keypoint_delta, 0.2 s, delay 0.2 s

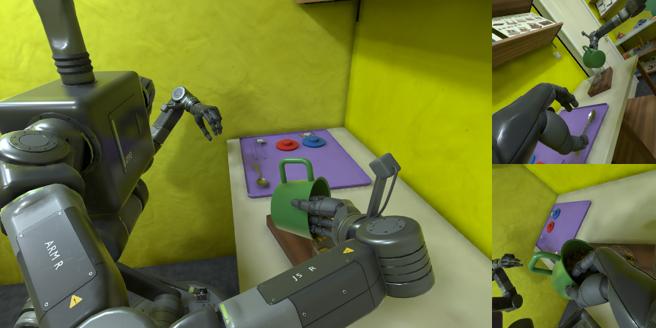R 81 333 414, -73 21 65, 66 45 60, 0, tips 15 37 124, 23 52 126, 4 49 124, -13 49 122, -28 59 109. L -150 388 908, 39 82 -42, -56 57 60, 52, tips 15 -13 125, 24 -80 125, 6 -80 125, -10 -40 66, -21 -39 60. Base. Camera 541, -4 50 87, 100 8 0

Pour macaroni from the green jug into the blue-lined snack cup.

R502499498497497499503501504t500530486i496481490m500497499r501495497l500500500 L499500500498502503502496497t500500500i500501500m500500500r501500500l501500500 B500500500
